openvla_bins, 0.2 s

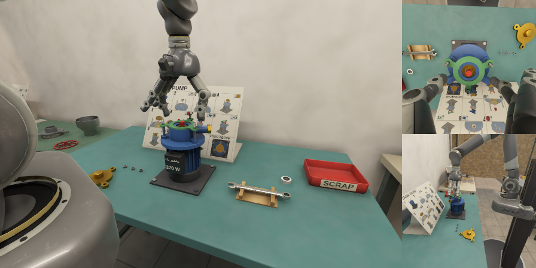R -56 -69 591, 1 93 35, -92 -13 38, 96, tips 0 -60 176, 30 119 162, 0 58 178, -30 122 159. Camera 371, -2 -93 -36

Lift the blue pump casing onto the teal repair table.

128 130 129 128 128 128 161 128 128 128 128 127 129 128 128 128 128 128 128
